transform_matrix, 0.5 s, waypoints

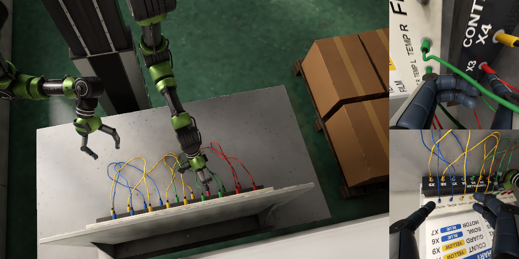R 323 -31 1105, 65 29 -70, -28 95 13, 70, tips 0 -44 144, 12 43 146, -12 43 146. L 508 322 966, 93 26 -27, -26 -7 -96, 32, tips 0 70 143, 12 22 98, -12 22 98. Base. Camera 724 216 2153, -37 7 -93, 19 98 0
right matrix: -0.702 -0.281 0.654 0.323 -0.113 0.951 0.288 -0.031 -0.703 0.128 -0.699 1.105; gripper: 0.070; thumb: 0.000 -0.044 0.144; index: 0.012 0.043 0.146; middle: -0.012 0.043 0.146
left matrix: 0.266 -0.263 0.927 0.508 -0.964 -0.069 0.257 0.322 -0.004 -0.962 -0.272 0.966; gripper: 0.032; thumb: 0.000 0.070 0.143; index: 0.012 0.022 0.098; middle: -0.012 0.022 0.098
base: 0.000 0.000 0.000

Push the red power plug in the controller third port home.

right matrix: -0.702 -0.281 0.654 0.322 -0.113 0.951 0.288 -0.031 -0.703 0.128 -0.699 1.105; thumb: 0.000 -0.044 0.145; middle: -0.012 0.042 0.145
left matrix: 0.266 -0.257 0.929 0.509 -0.964 -0.068 0.258 0.322 -0.003 -0.964 -0.266 0.968; gripper: 0.015; thumb: 0.000 0.060 0.150
